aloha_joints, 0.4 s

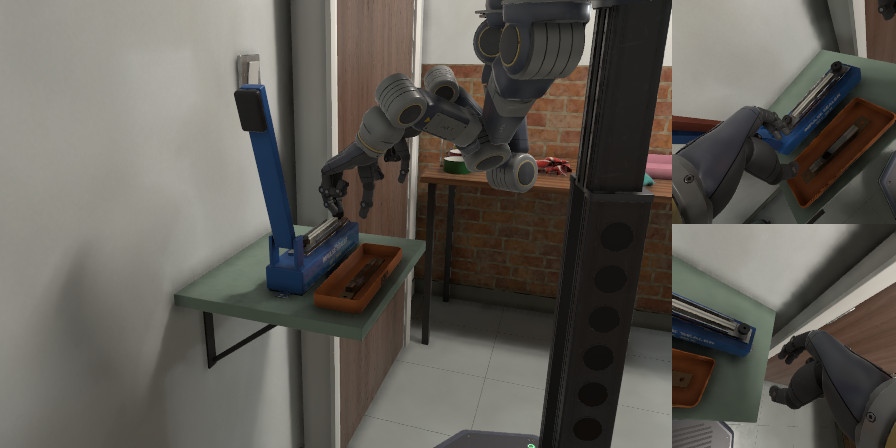R joints 32 -6 -71 133 -43 -108 46, 323 -130 164, 0 0 -100, 87 -49 0, 44, tips 15 17 124, 24 76 125, 6 76 126, -10 40 66, -21 39 59. L joints -72 48 97 127 -15 -100 -71, 387 148 166, 0 0 -100, -87 49 0, 44, tips 16 -18 124, 24 -76 125, 6 -76 125, -10 -41 66, -22 -39 59. Torso joints 689. Base. Camera 275 1174 477, 13 -94 -31, -99 -13 -1
[-1.255, 0.846, 1.689, 2.221, -0.262, -1.742, -1.237, 0.46, 0.016, -0.018, 0.124, 0.024, -0.076, 0.125, 0.006, -0.076, 0.125, -0.010, -0.041, 0.066, -0.022, -0.039, 0.059, 0.554, -0.112, -1.244, 2.317, -0.747, -1.893, 0.801, 0.46, 0.015, 0.017, 0.124, 0.024, 0.076, 0.125, 0.006, 0.076, 0.126, -0.010, 0.040, 0.066, -0.021, 0.039, 0.059, 0.689, 0.000, 0.000, 0.000]

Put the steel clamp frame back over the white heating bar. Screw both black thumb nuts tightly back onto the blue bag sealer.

[-1.255, 0.846, 1.688, 2.221, -0.262, -1.742, -1.237, 0.45, 0.016, -0.017, 0.124, 0.025, -0.077, 0.125, 0.007, -0.077, 0.125, -0.010, -0.041, 0.066, -0.021, -0.039, 0.059, 0.559, -0.091, -1.255, 2.313, -0.733, -1.907, 0.813, 0.46, 0.015, 0.017, 0.124, 0.024, 0.076, 0.125, 0.006, 0.076, 0.126, -0.010, 0.040, 0.066, -0.021, 0.039, 0.059, 0.689, 0.000, 0.000, 0.000]
